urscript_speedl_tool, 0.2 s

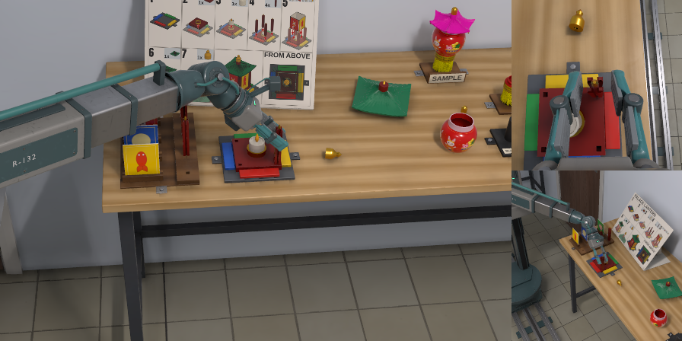R 90 1188 1459, 69 72 8, 12 0 -99, 32. Base. Camera 1284, 2 66 75, 100 -3 0

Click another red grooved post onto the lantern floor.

speedl(in_tool([0.017, -0.002, -0.025, 0.00, 0.00, 0.00]), a=5)
rq_move(170)
set_base([0.000, 0.000, 0.00])
